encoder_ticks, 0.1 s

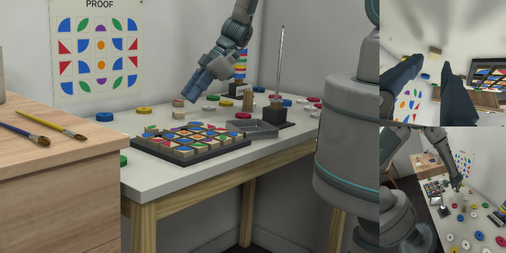R joints 17 50 108 73 35 -139, 601 -34 71, 31 48 -82, -82 57 2, 43. Torso joints 229. Base. Camera -150 1013 348, 56 -78 -28, -80 -59 4
2245,2613,3277,2884,2450,464,43,229,0,0,2048

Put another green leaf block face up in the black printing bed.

2255,2638,3279,2969,2453,386,43,229,0,0,2048
